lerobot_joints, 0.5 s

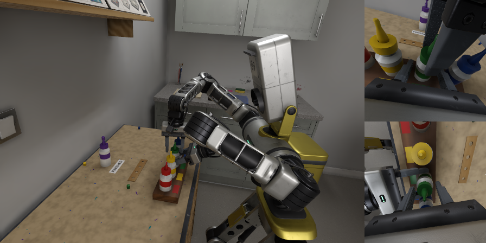R joints 122 32 -108 107 -64 83 157, 395 -100 1001, 0 0 -100, 100 3 0, 51. L joints 116 -13 -114 117 -132 89 -48, 392 -101 954, 87 -13 -47, -15 -99 0, 60. Torso joints 350. Base. Camera 362 685 1481, 1 -91 -40, -100 -4 6
{"right_j1.pos": 122.2, "right_j2.pos": 31.5, "right_j3.pos": -108.2, "right_j4.pos": 106.8, "right_j5.pos": -63.8, "right_j6.pos": 82.6, "right_j7.pos": 157.5, "right_grip.pos": 47, "left_j1.pos": 115.9, "left_j2.pos": -13.0, "left_j3.pos": -113.9, "left_j4.pos": 116.8, "left_j5.pos": -132.3, "left_j6.pos": 88.9, "left_j7.pos": -48.2, "left_grip.pos": 54, "t1.pos": 350.2, "forward.pos": 0.0, "left.pos": 0.0, "turn_left.pos": 0.0}

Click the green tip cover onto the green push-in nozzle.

{"right_j1.pos": 122.8, "right_j2.pos": 31.4, "right_j3.pos": -107.7, "right_j4.pos": 106.3, "right_j5.pos": -63.1, "right_j6.pos": 83.5, "right_j7.pos": 157.4, "right_grip.pos": 47, "left_j1.pos": 116.0, "left_j2.pos": -13.1, "left_j3.pos": -113.7, "left_j4.pos": 117.0, "left_j5.pos": -132.1, "left_j6.pos": 89.4, "left_j7.pos": -47.9, "left_grip.pos": 54, "t1.pos": 350.3, "forward.pos": 0.0, "left.pos": 0.0, "turn_left.pos": 0.0}
